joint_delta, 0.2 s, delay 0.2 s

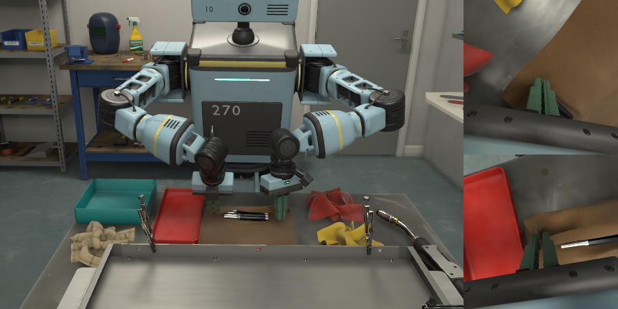R joints 106 21 -102 91 -74 85 -112, 407 -73 32, -40 0 -92, 0 100 0, 8. L joints 107 31 -102 107 -99 78 -71, 446 115 31, 1 0 -100, 52 -85 0, 2. Torso joints 446. Base. Camera 1607 13 659, -93 -3 -36, -3 100 1

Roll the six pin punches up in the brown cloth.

R491485512438550546457499 L513516497521511504580498 B500500500
